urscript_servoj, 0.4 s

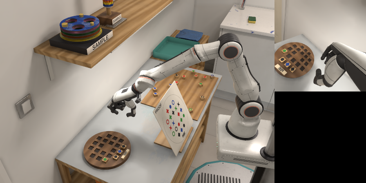R joints -7 20 103 -26 24 21, 717 74 943, 1 0 -100, 100 -7 1, 28, tips 23 32 155, 23 100 156, 9 62 106, -14 57 94, -30 55 84. Torso joints 485. Base. Camera 368 1173 1971, 18 -78 -60, -98 -22 -2
servoj([-0.1201, 0.3447, 1.8063, -0.4471, 0.4138, 0.3711])
rq_move(203)
set_thumb([0.023, 0.032, 0.155])
set_index([0.023, 0.100, 0.156])
set_middle([0.009, 0.062, 0.106])
set_ring([-0.014, 0.057, 0.094])
set_little([-0.030, 0.055, 0.084])
set_torso([0.485])
set_base([0.000, 0.000, 0.0000])

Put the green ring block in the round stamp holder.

servoj([0.0931, 0.2497, 1.8715, 0.1214, 0.4417, -0.4463])
rq_move(204)
set_thumb([0.023, 0.033, 0.155])
set_ring([-0.014, 0.057, 0.093])
set_base([0.000, 0.000, -0.0001])
